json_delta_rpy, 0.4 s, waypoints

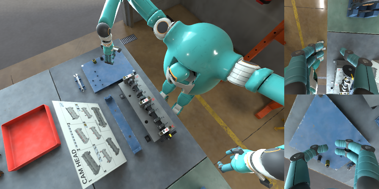R 319 -427 114, 4 1 -100, 88 48 4, 15, tips 0 -17 130, 12 16 131, -12 15 131. L 384 391 228, -1 1 -100, 97 -26 -1, 42, tips 0 31 145, 12 -29 146, -12 -29 147. Base. Camera 597 123 822, -29 -29 -91, -68 73 -1

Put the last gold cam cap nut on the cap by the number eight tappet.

{"right": {"position": {"x": -22.3, "y": -87.1, "z": -40.3}, "rotation": {"roll": -0.4, "pitch": 0.5, "yaw": 27.4}, "thumb": {"thumb_x": 0.0, "thumb_y": 0.1, "thumb_z": 0.0}, "index": {"index_x": 0.0, "index_y": -0.1, "index_z": 0.1}, "middle": {"middle_x": 0.0, "middle_y": -0.1, "middle_z": 0.1}}, "left": {"position": {"x": 0.2, "y": -0.1, "z": -0.1}, "rotation": {"roll": 0.1, "pitch": 0.0, "yaw": 0.0}, "thumb": {"thumb_x": 0.0, "thumb_y": -0.7, "thumb_z": 0.5}, "index": {"index_x": 0.0, "index_y": -0.1, "index_z": -0.1}, "middle": {"middle_x": 0.0, "middle_y": 0.1, "middle_z": -0.1}}}
